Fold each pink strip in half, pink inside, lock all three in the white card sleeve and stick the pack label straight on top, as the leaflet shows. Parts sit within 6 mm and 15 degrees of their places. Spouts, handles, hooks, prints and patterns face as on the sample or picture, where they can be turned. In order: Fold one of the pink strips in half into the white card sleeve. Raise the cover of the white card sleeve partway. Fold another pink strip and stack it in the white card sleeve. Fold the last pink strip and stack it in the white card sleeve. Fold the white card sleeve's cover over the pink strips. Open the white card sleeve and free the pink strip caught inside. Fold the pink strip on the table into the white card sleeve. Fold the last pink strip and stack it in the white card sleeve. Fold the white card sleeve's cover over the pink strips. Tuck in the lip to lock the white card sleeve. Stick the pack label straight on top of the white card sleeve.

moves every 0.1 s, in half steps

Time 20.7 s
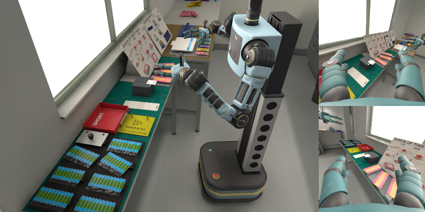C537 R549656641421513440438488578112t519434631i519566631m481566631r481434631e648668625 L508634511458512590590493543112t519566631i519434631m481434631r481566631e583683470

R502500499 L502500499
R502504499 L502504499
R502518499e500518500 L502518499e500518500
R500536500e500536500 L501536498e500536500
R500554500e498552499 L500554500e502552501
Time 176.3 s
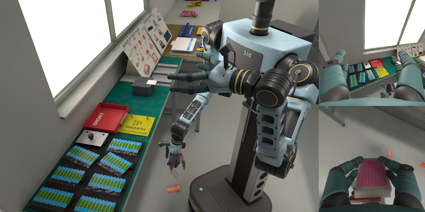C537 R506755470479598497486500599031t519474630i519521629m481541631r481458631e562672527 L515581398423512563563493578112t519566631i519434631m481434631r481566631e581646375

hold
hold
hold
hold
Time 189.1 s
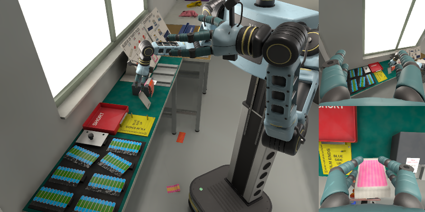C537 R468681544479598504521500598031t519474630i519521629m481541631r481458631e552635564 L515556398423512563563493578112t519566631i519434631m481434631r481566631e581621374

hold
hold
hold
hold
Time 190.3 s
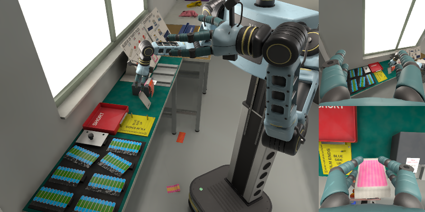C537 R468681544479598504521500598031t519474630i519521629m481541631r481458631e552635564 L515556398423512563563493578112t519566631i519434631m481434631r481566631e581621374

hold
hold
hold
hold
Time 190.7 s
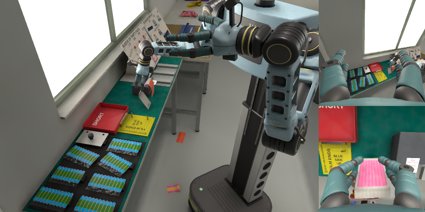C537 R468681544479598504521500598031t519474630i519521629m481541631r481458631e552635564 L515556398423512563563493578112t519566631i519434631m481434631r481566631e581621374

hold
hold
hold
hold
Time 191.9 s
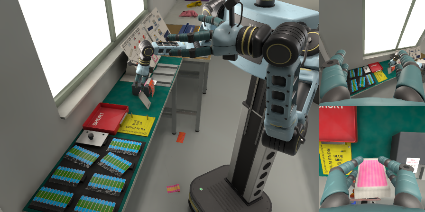C537 R468681544479598504521500598031t519474630i519521629m481541631r481458631e552635564 L515556398423512563563493578112t519566631i519434631m481434631r481566631e581621374

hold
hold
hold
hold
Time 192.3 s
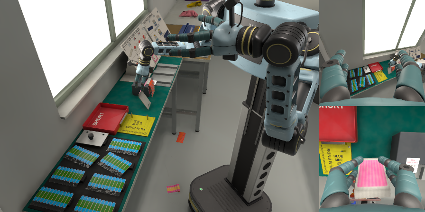C537 R468681544479598504521500598031t519474630i519521629m481541631r481458631e552635564 L515556398423512563563493578112t519566631i519434631m481434631r481566631e581621374

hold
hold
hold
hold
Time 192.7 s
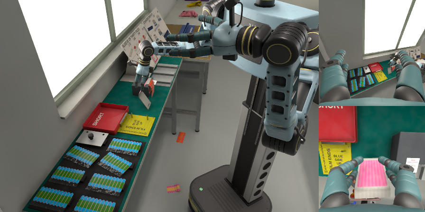C537 R468681544479598504521500598031t519474630i519521629m481541631r481458631e552635564 L515556398423512563563493578112t519566631i519434631m481434631r481566631e581621374

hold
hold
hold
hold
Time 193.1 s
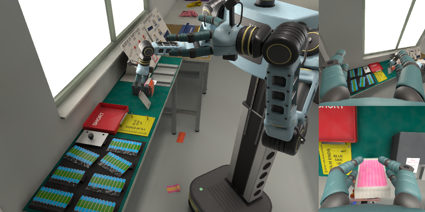C537 R468681544479598504521500598031t519474630i519521629m481541631r481458631e552635564 L515556398423512563563493578112t519566631i519434631m481434631r481566631e581621374

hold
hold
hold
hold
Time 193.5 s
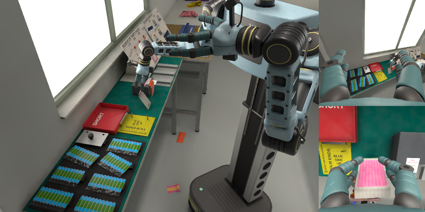C537 R468681544479598504521500598031t519474630i519521629m481541631r481458631e552635564 L515556398423512563563493578112t519566631i519434631m481434631r481566631e581621374

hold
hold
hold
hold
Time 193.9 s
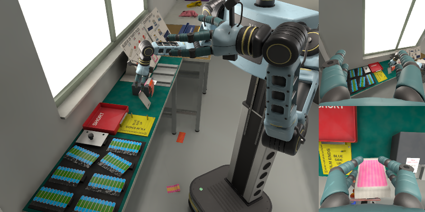C537 R468681544479598504521500598031t519474630i519521629m481541631r481458631e552635564 L515556398423512563563493578112t519566631i519434631m481434631r481566631e581621374

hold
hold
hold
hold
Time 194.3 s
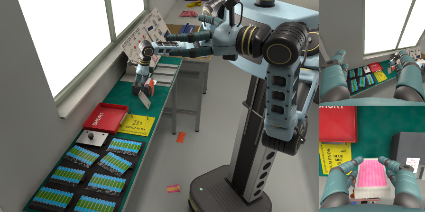C537 R468681544479598504521500598031t519474630i519521629m481541631r481458631e552635564 L515556398423512563563493578112t519566631i519434631m481434631r481566631e581621374

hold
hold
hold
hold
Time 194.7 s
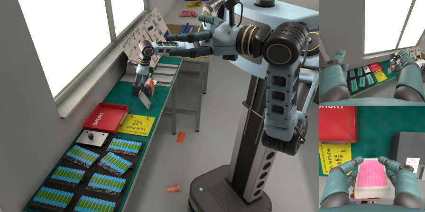C537 R468681544479598504521500598031t519474630i519521629m481541631r481458631e552635564 L515556398423512563563493578112t519566631i519434631m481434631r481566631e581621374

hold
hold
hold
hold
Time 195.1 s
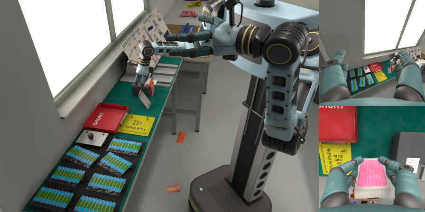C537 R468681544479598504521500598031t519474630i519521629m481541631r481458631e552635564 L515556398423512563563493578112t519566631i519434631m481434631r481566631e581621374

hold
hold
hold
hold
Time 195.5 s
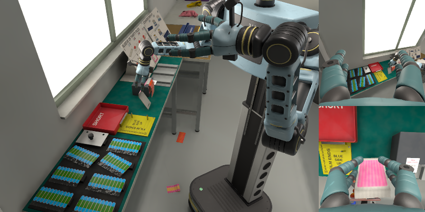C537 R468681544479598504521500598031t519474630i519521629m481541631r481458631e552635564 L515556398423512563563493578112t519566631i519434631m481434631r481566631e581621374

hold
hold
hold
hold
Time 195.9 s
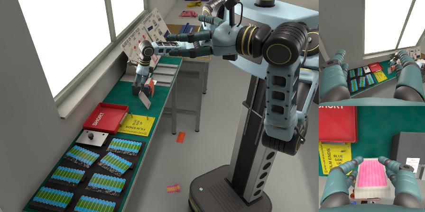C537 R468681544479598504521500598031t519474630i519521629m481541631r481458631e552635564 L515556398423512563563493578112t519566631i519434631m481434631r481566631e581621374

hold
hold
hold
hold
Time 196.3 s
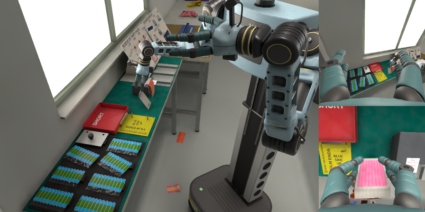C537 R468681544479598504521500598031t519474630i519521629m481541631r481458631e552635564 L515556398423512563563493578112t519566631i519434631m481434631r481566631e581621374

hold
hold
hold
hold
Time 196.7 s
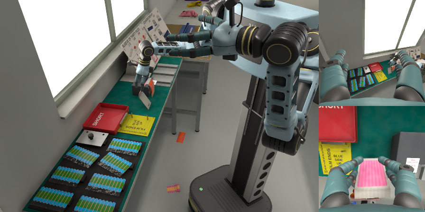C537 R468681544479598504521500598031t519474630i519521629m481541631r481458631e552635564 L515556398423512563563493578112t519566631i519434631m481434631r481566631e581621374

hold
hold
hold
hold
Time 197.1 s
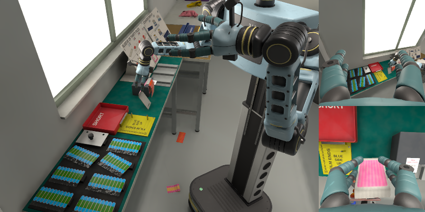C537 R468681544479598504521500598031t519474630i519521629m481541631r481458631e552635564 L515556398423512563563493578112t519566631i519434631m481434631r481566631e581621374

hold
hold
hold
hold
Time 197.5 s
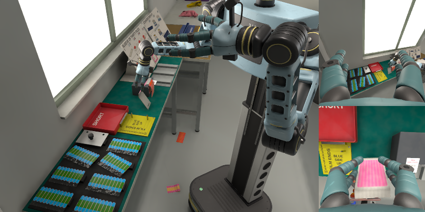C537 R468681544479598504521500598031t519474630i519521629m481541631r481458631e552635564 L515556398423512563563493578112t519566631i519434631m481434631r481566631e581621374

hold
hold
R493504502
R482512505
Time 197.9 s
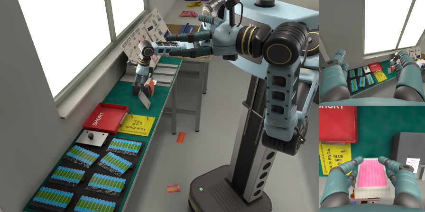C537 R467681544479598504521500598031t519474630i519521629m481541631r481458631e552635564 L515556398423512563563493578112t519566631i519434631m481434631r481566631e581621374

R475520505499500502500
R475526507501500504500
R480532504502500507500
R484534504503500509500
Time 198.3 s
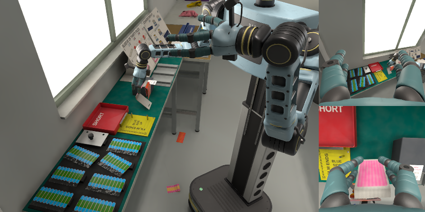C537 R463686545477597505521500598031t519474630i519521629m481541631r481458631e549635563 L515556398423512563563493578112t519566631i519434631m481434631r481566631e581621374

R489536503503500511500
R493536502502500513500
R495540503502500513500
R498540501502500513500
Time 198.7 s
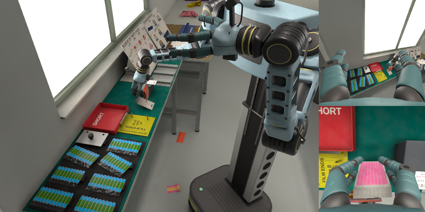C537 R461691546472596506521500598031t519474630i519521629m481541631r481458631e551637561 L515556398423512563563493578112t519566631i519434631m481434631r481566631e581621374

R500540500502500513500
R504540499502500513500
R506536500502500513500
R506532500503500511500
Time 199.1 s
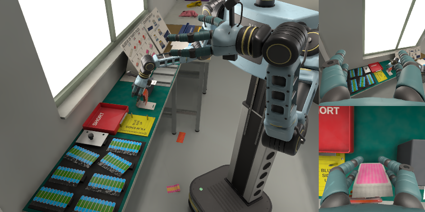C537 R461698546465593507521500598031t519474630i519521629m481541631r481458631e554638559 L515556398423512563563493578112t519566631i519434631m481434631r481566631e581621374

R506522500
R504510499501500504500
hold
hold
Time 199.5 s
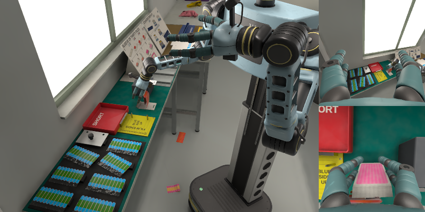C537 R461701546462592508521500598031t519474630i519521629m481541631r481458631e556639558 L515556398423512563563493578112t519566631i519434631m481434631r481566631e581621374

hold
hold
hold
hold
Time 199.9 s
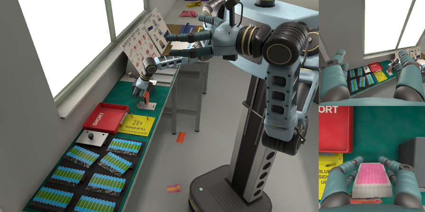C537 R461701546462592508521500598031t519474630i519521629m481541631r481458631e556639558 L515556398423512563563493578112t519566631i519434631m481434631r481566631e581621374

hold
hold
hold
hold
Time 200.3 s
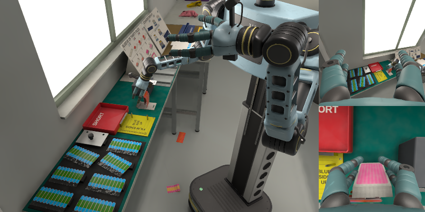C537 R461701546462592508521500598031t519474630i519521629m481541631r481458631e556639558 L515556398423512563563493578112t519566631i519434631m481434631r481566631e581621374

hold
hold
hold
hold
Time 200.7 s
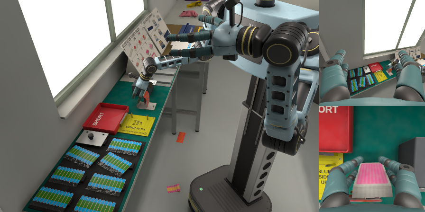C537 R461701546462592508521500598031t519474630i519521629m481541631r481458631e556639558 L515556398423512563563493578112t519566631i519434631m481434631r481566631e581621374

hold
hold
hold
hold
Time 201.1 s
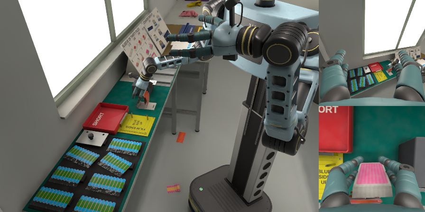C537 R461701546462592508521500598031t519474630i519521629m481541631r481458631e556639558 L515556398423512563563493578112t519566631i519434631m481434631r481566631e581621374

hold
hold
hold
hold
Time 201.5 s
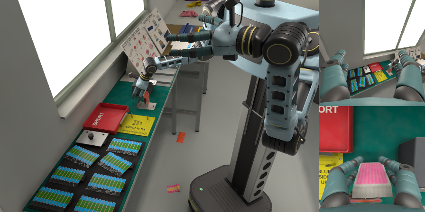C537 R461701546462592508521500598031t519474630i519521629m481541631r481458631e556639558 L515556398423512563563493578112t519566631i519434631m481434631r481566631e581621374

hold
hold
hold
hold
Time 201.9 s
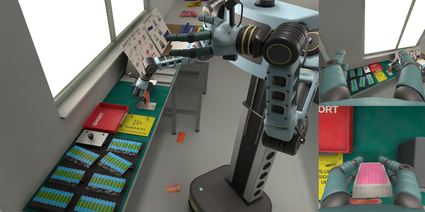C537 R461701546462592508521500598031t519474630i519521629m481541631r481458631e556639558 L515556398423512563563493578112t519566631i519434631m481434631r481566631e581621374

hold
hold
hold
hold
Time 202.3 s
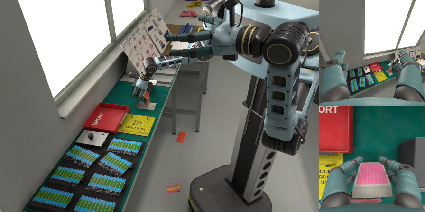C537 R461701546462592508521500598031t519474630i519521629m481541631r481458631e556639558 L515556398423512563563493578112t519566631i519434631m481434631r481566631e581621374

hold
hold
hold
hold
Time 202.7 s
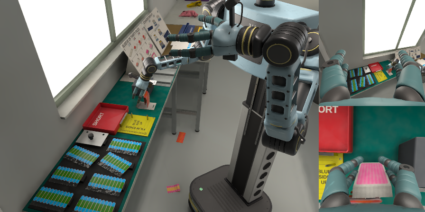C537 R461701546462592508521500598031t519474630i519521629m481541631r481458631e556639558 L515556398423512563563493578112t519566631i519434631m481434631r481566631e581621374

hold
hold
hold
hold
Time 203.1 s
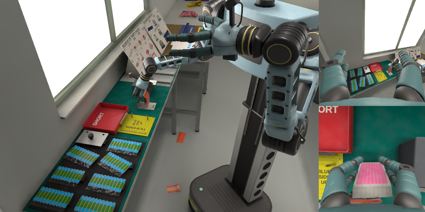C537 R461701546462592508521500598031t519474630i519521629m481541631r481458631e556639558 L515556398423512563563493578112t519566631i519434631m481434631r481566631e581621374

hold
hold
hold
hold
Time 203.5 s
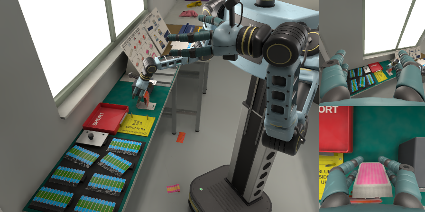C537 R461701546462592508521500598031t519474630i519521629m481541631r481458631e556639558 L515556398423512563563493578112t519566631i519434631m481434631r481566631e581621374

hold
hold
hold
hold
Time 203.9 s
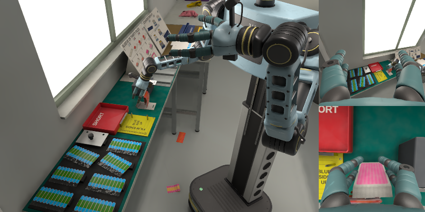C537 R461701546462592508521500598031t519474630i519521629m481541631r481458631e556639558 L515556398423512563563493578112t519566631i519434631m481434631r481566631e581621374

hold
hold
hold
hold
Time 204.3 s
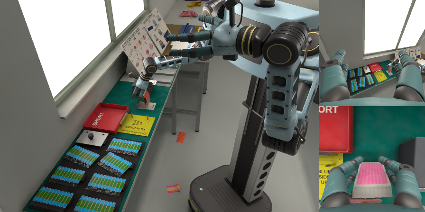C537 R461701546462592508521500598031t519474630i519521629m481541631r481458631e556639558 L515556398423512563563493578112t519566631i519434631m481434631r481566631e581621374

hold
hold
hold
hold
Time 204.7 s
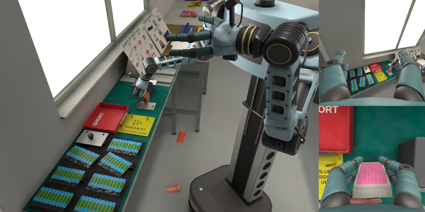C537 R461701546462592508521500598031t519474630i519521629m481541631r481458631e556639558 L515556398423512563563493578112t519566631i519434631m481434631r481566631e581621374

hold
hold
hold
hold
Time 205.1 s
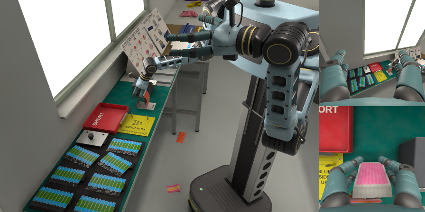C537 R461701546462592508521500598031t519474630i519521629m481541631r481458631e556639558 L515556398423512563563493578112t519566631i519434631m481434631r481566631e581621374

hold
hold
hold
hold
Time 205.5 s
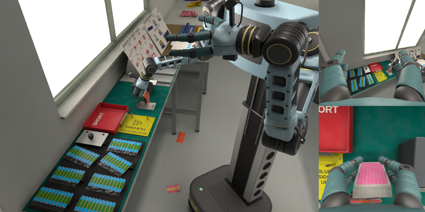C537 R461701546462592508521500598031t519474630i519521629m481541631r481458631e556639558 L515556398423512563563493578112t519566631i519434631m481434631r481566631e581621374

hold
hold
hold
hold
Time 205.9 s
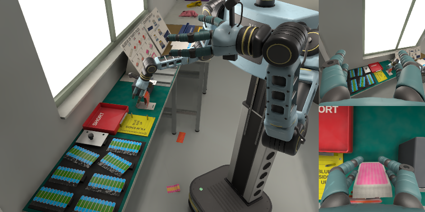C537 R461701546462592508521500598031t519474630i519521629m481541631r481458631e556639558 L515556398423512563563493578112t519566631i519434631m481434631r481566631e581621374

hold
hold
R504502501503500511500e515498505
R506506500506500523500
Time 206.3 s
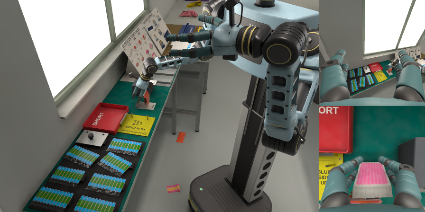C537 R461701546461592509521500598031t519474630i519521629m481541631r481458631e556638559 L515556398423512563563493578112t519566631i519434631m481434631r481566631e581621374

R511508499507500533500
R513510498507500538500
R513512498509500540500
R513514498508500542500
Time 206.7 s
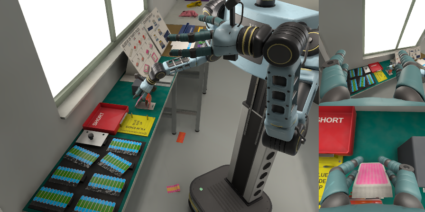C537 R462702546444582513522500598031t519474630i519521629m481541631r481458631e565639556 L515556398423512563563493578112t519566631i519434631m481434631r481566631e581621374

R516518496508500542500
R518518497509500540500
R520518496507500538500
R518516495507498531500
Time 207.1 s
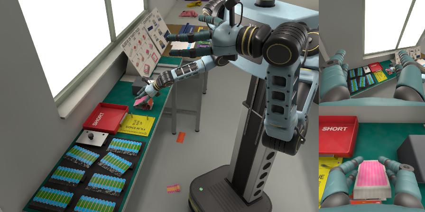C537 R464705545425564517522500598031t519474630i519521629m481541631r481458631e575641547 L515556398423512563563493578112t519566631i519434631m481434631r481566631e581621374

R514512496504498520500
hold
R504502501501500504500
R502500501
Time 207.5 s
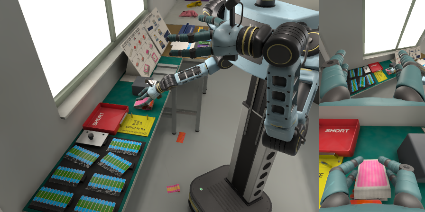C537 R466706545421559517521500598031t519474630i519521629m481541631r481458631e579642541 L515556398423512563563493578112t519566631i519434631m481434631r481566631e581621374

hold
hold
hold
hold
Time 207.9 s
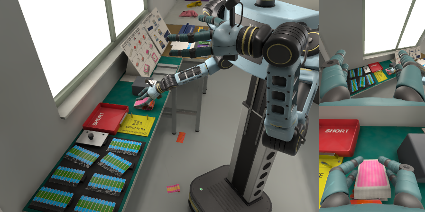C537 R465706545421559517521500598031t519474630i519521629m481541631r481458631e579642541 L515556398423512563563493578112t519566631i519434631m481434631r481566631e581621374

hold
hold
hold
hold
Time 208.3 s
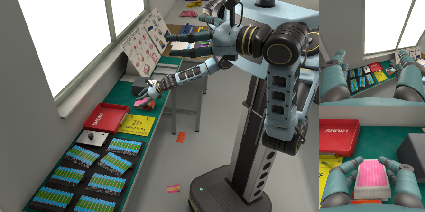C537 R465706545421559517521500598031t519474630i519521629m481541631r481458631e579642541 L515556398423512563563493578112t519566631i519434631m481434631r481566631e581621374

hold
hold
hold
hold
